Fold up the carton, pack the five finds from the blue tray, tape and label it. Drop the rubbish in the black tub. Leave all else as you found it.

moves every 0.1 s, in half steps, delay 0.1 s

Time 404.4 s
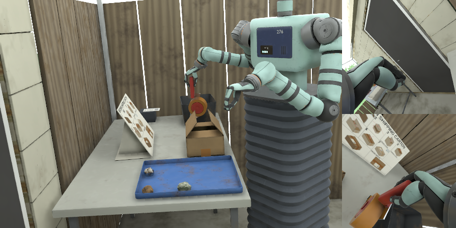C515 R523590761501600509401500512016t513523604i519552605m503552605e617561755 L547575553453585476566552553000t510466602i518460605m504458605e645592577

R495498491498456501500t503525490m501494497e490506501
R495498491498456501500e487506500
R495498491496456501500
R495498491496456501500 Lt501499500
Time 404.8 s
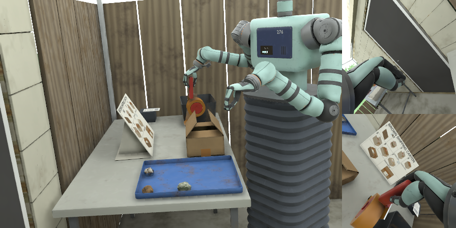C515 R522590760498600507402499482016t513523604i519552605m504552604e616562755 L547575553453585476566552553000t510466602i518460605m504458605e645592577

R495500491498456501500
R498500491498456501500
R498498491498456501500e475494513
R497498490497456503500t504525491i498483493m500494498
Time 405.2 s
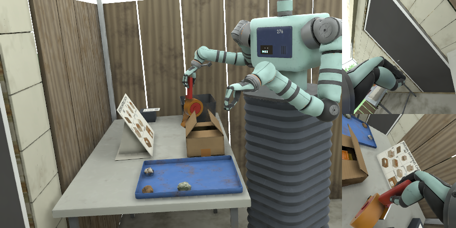C515 R521590758495600503413497450016t513523604i519552605m504553604e612559758 L547575553453585476566552553000t510466602i518460605m504458605e645592577

R498498488496456501500
R498498488497456500500
R498498488498458501500
R498500488497464503500
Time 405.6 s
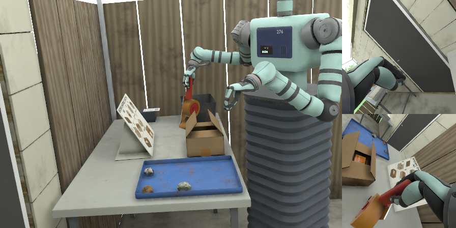C515 R520590756494600498436494424016t513523604i519552605m504553605e606557761 L547575553453585476566552553000t510465602i518460605m504458605e645592577

R499500490497470503500
R500498494500482500500
hold
hold
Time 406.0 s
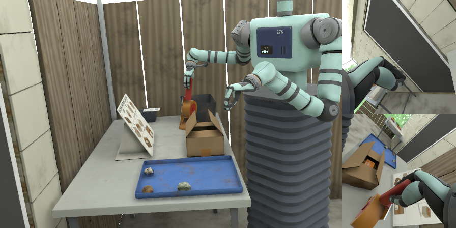C515 R519591754493600494454492411016t514523605i519552605m504552605e601555763 L547575553453585476567552553000t510465602i518460605m504458605e645592577

hold
hold
R499496496
R497498490 B499499498
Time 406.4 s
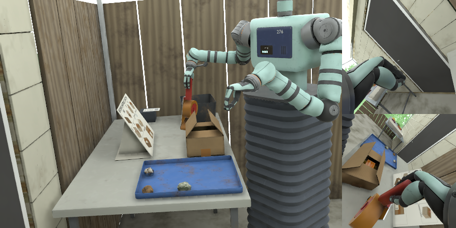C515 R520591754493600494454492411016t514523605i519552605m504552605e601555763 L547575553453585476566552553000t510465602i518460605m504458605e645592577

R493498482501498502500 B498498496
R490498479 B496496493
R485498473500496500500 B495495491
R483498467500494500500 B494494489
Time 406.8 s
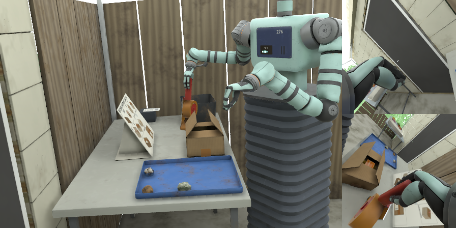C515 R519591753493600495454492411016t514523605i519552605m504552605e601556765 L546575555452585477567552553000t510465602i518460605m504458605e644592578

R479496460500494500500e476512496 B493493487
R477496454500494500500e475514495 B492492485
R473498449500494500500e472510498 B491492484
R472498445500494500500e467508499 B491491482
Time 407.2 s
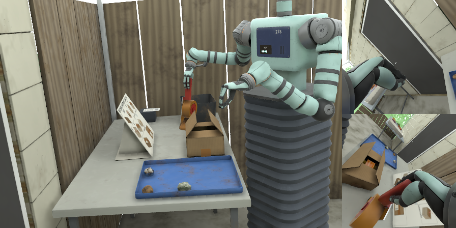C515 R519591754494600495455492411016t514523605i519552605m504552605e601558770 L543575562452585478569552550000t510465602i518460605m504458605e642592582

R471496441500492503500e463508497 B490490481
R467496439500492503500 B489490480
R466498437500492500500 B489490480
R469498435500492500500 B489489479
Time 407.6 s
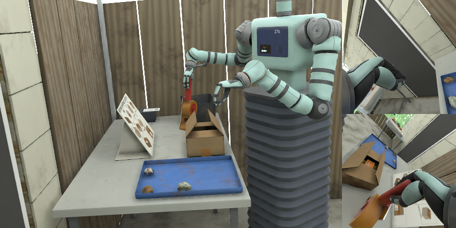C515 R519591753493600495454492411016t514523605i519552605m504552605e601560777 L539575573450585481572552546000t510465602i518460605m504458605e639592587

R468496433500490500500 B488489478
R466496435498490501500 B488489479
R467496436500492503500 B489489479
R469498438501492502500e454514486 B489489480
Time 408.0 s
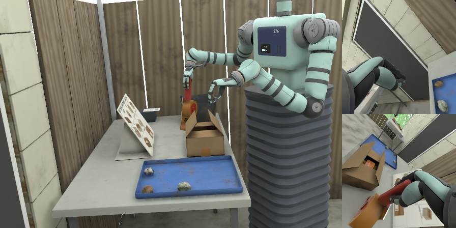C515 R518591753493600494455492411016t514523605i519552605m504552605e600561786 L535575588449585485575552540000t510465602i518460605m504458605e636592595

R470498439500492500500 B489490481
R472496442498494501500 B490490481
R476496447501494502500 B491491482
R476496452501494502500 B492492484
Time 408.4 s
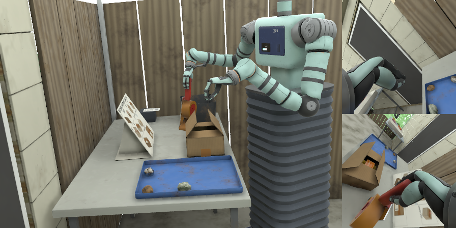C515 R518591753493600495454492411016t514523605i519552605m504552605e599563792 L533575600448585488577552536000t510465602i518460605m504458605e634592601

R477496457498494501500 B493493486
R481496461498494501500 B493494488
R486498468 B494495490
R491498474500498500500 B496495492
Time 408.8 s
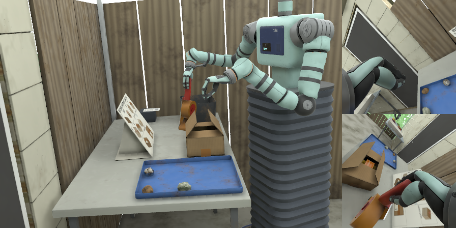C515 R518591753493600494455492411016t514523605i519552605m504552605e598564794 L532575607448585490579552533000t510465602i518460605m504458605e633592604

R493496482 B497497495
R494498490501498502500 B498498497
R499496493
hold
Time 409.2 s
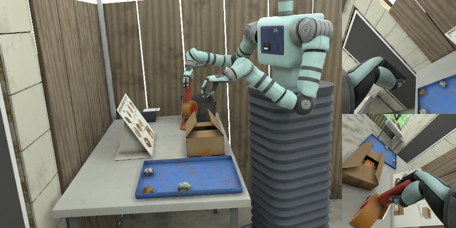C515 R518591753493600494455492411016t514523605i519552605m504552605e598564796 L531575611448585491579552531000t510465602i518460605m504458605e632592606

hold
Rt502525490m501494498
hold
R502498499
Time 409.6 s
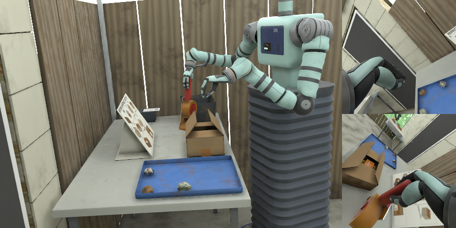C515 R518590753493600495455492411016t514523605i519552605m504552605e598564796 L531575611448585491579552531000t510465602i518460605m504458605e632592606

hold
hold
hold
R502496499 L502504499e498498486
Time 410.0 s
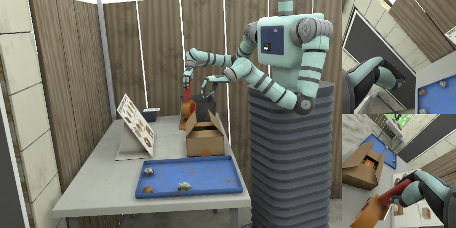C515 R518591753493600495455492411016t513523604i519552605m504553605e598564796 L531575611448585491579552531000t510465602i518460605m504458605e632592606

Re498502504 L502510499e498502470
Re496506508 L502518499e498512478
R502496499e495508512 L502526499e498526494
Re493510514 L502530499e497534500
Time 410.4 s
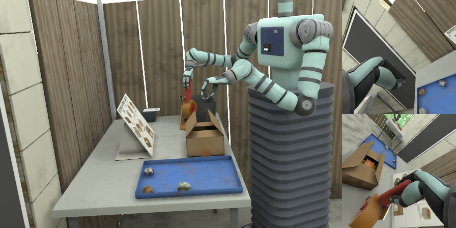C515 R518591753493600495455492411016t513523604i519552605m505553605e597565796 L531577611448585491579552531000t510465602i518460605m504458605e632592602

Re492514515 L502534499e497538500
Re490512513 L502534499e496540501
Re492512512 L502534499e496540501
Re492512512 L503532497e497536500
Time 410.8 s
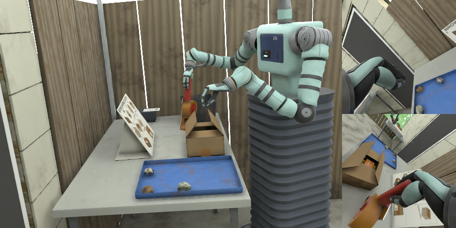C515 R518591753493600495455492411016t513523604i519552605m505553605e596568799 L531585611448585491579552531000t510465602i518460605m504458605e632601602

Re495508509 L503528497e497530500
R503498497e495506507 L502520499e498522501
Re497506503 L502512499e498514501
hold
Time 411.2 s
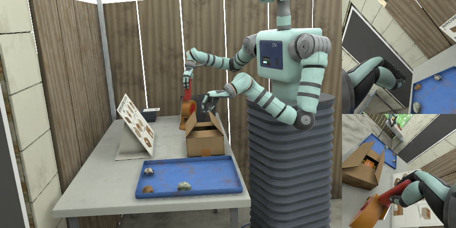C515 R518590753493600495455492411016t513523604i519552605m505553605e594571801 L531591611448585491579552531000t510465602i518460605m504458605e631608602

hold
hold
hold
hold
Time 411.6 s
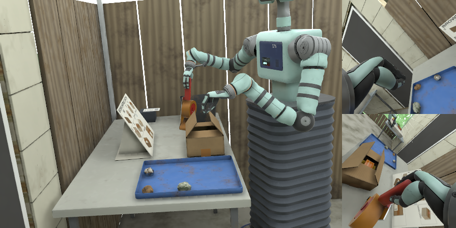C515 R518590753493600495455492411016t513523604i519552605m505553605e594571801 L531591611448585491579552531000t510465602i518460605m504458605e631608602

R503492500502498496500 L504508523502504499500m500501500
R506484500502494493500 L503516550502510496500t500510503i501490503m499490503e494500502
R507478499504492492500 L502520568504514492500t500529504i502471504m499473504e488496495
R507476499502490490500t504525490m500494497 L503524578505516491500t499543501i501457501m500457501e481494495
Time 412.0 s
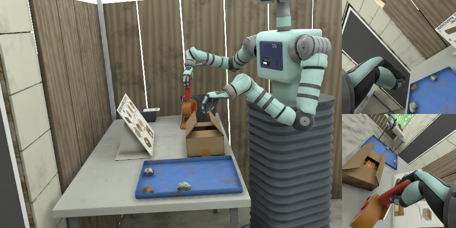C515 R519589753495600495456494410016t513523604i519552605m505553605e593569802 L531593616449586493581551529000t510466603i518458605m504457606e631608602

R510472499502488490500 L502526587505518488500t501537498i499465498m500466499e474492501
R511472501501486492500 L502528592506520485500i499475495e465490505
R513474500499484493500 L502526595506520482500m500489497e455484499
R514476498499482496500 L502526595505520481500t501503499e442476493
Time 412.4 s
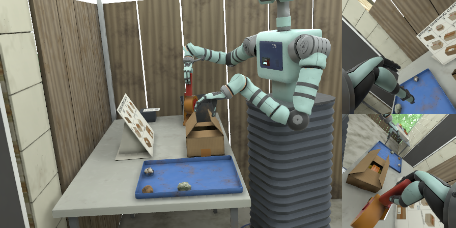C515 R521583754503600496465497407016t514523604i519552605m504552605e589561804 L532599636457590502589542519079t511508604i518417606m503417607e625607603

R516476497497482500500 L502524595503518479500t501501500e432470497
R519476497497482503500 L502524595504516476500e426464505
R523478496497482505500 L502522595505514475500t501500500e423458515
R525480495496482508500 L502520595505514475500e432464534
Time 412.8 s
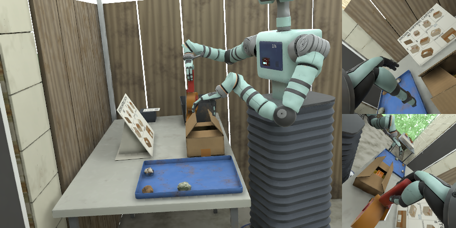C515 R524578753504600495478496403016t514523604i519552605m504552605e588558805 L532605658472596509596527508081t512511603i518411604m503411605e611600603

R526482494496480508500 L500520594504512473500e449476561
R528484493495482509500 L500518594505508475500e459480573
R528486493496486511500 L501514585503506479500e457470557
R525488492498488510500 L501510570504506483500e456462537
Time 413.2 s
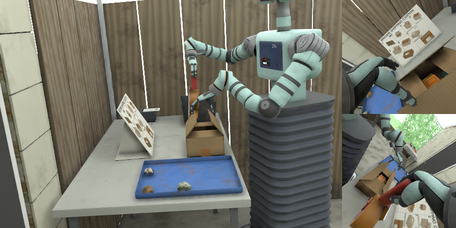C515 R530574752497600491493491401016t514523604i519552605m504552605e592560805 L533610682494599513600506500081t512511603i518411604m503410605e596592618

R515492493 L500504537e472474516
L501500510502500499500
hold
L503500497502500499500
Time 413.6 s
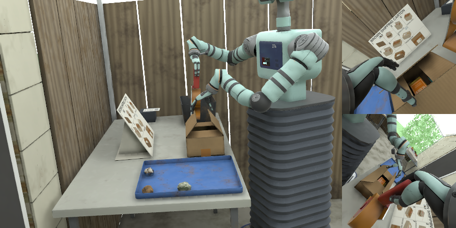C515 R532573751494599490498490401016t514523604i519552605m504552605e593560805 L533611689500599514600500498081t512511603i518411604m503410605e592589620

hold
hold
hold
hold
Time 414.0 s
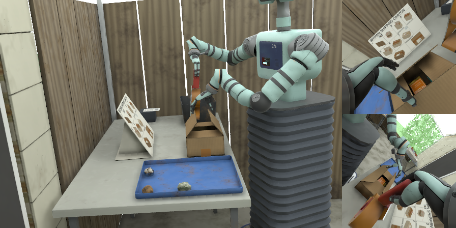C515 R532573751495599490498490401016t514523604i519552605m504552605e593560805 L533611689501599514600500498081t512511603i518411604m503410605e592589620

R505496496 L502500496
L500500494
R505498496
R503498497500498500500
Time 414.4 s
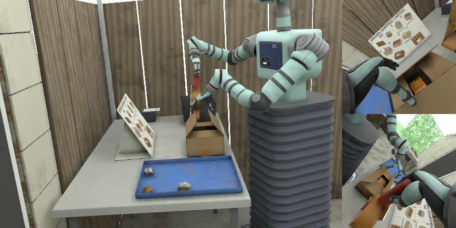C515 R532573751495599490498490401016t514523604i519552605m504552605e593560805 L533611689501599514600500498081t512511603i518411604m503410605e592589620

hold
hold
L503530500t500493501i499503501m500505500e492490484
L503560500498500501500e492492478
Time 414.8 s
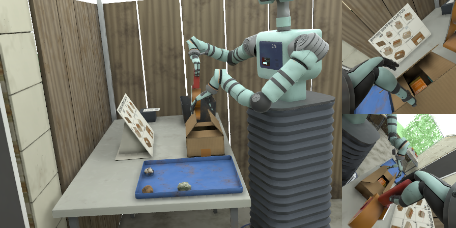C515 R532573751495599490499490401016t514523604i519552605m504552605e593560805 L533611689501599514600500498081t512511603i518411604m503410605e592589620

L503566497t500494501m500505500e503502487
L503564497i500503501m500503500
L503560497t500499501i500505501m500501500
L503558497t500495502i500507501m500502500
